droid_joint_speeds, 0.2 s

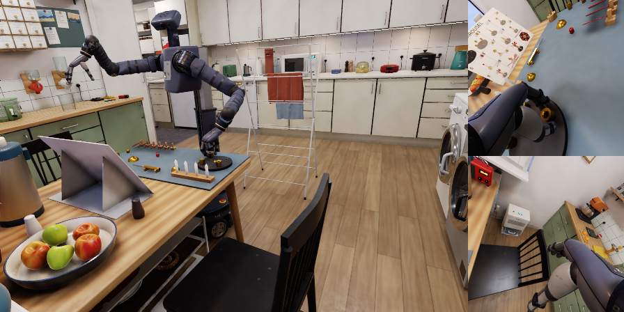R joints 85 19 -57 90 50 -103 55, 607 -59 1188, 0 0 -100, 100 0 0, 96, tips 15 -12 123, 21 106 124, 4 106 125, -13 107 122, -28 104 102. L joints -51 25 57 97 87 -65 -67, 151 569 799, -1 0 -100, -98 22 1, 26, tips 15 -26 124, 25 -67 126, 6 -67 125, -10 -43 56, -22 -41 51. Torso joints 738. Base. Camera 719 1753 1270, -48 -80 -35, -84 53 -7

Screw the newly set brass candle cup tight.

[-0.01, 0.00, 0.00, 0.01, 0.00, 0.00, 0.00, 0.00, 0.000, 0.000, 0.000, 0.000, 0.000, 0.000, 0.000, 0.000, 0.000, 0.000, 0.000, 0.000, 0.000, 0.000, 0.000, 0.24, -0.75, 0.11, 0.75, -1.63, 0.57, 2.40, 0.67, 0.000, 0.000, 0.000, -0.001, -0.008, 0.000, 0.000, -0.012, 0.001, 0.001, 0.011, 0.031, -0.003, 0.006, 0.021, 0.004, 0.000, 0.000, 0.00]
